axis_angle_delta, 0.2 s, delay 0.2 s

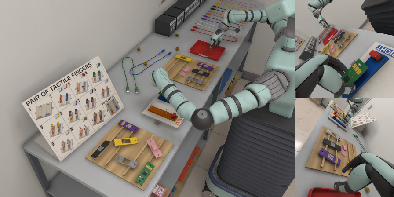R 449 -235 951, 0 0 -100, 50 86 0, 16, tips 13 19 105, 13 59 105, 6 37 62. L 513 255 906, 0 -1 -100, 1 100 -1, 29, tips 13 -19 104, 17 -60 105, 3 -61 105. Base. Camera 87 1226 1847, 36 -64 -68, -86 -50 1

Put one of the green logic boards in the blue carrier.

right position: 0.0 0.0 0.0; gripper: 1.6; thumb: 0.0 0.0 0.0; index: 0.0 0.0 0.0; middle: 0.0 0.0 0.0
left position: 0.0 0.1 -0.2; gripper: 1.5; thumb: 0.2 -1.5 -0.4; index: 0.0 0.9 -0.2; middle: 0.0 0.5 -0.1
base: 0.0 0.0 0.0
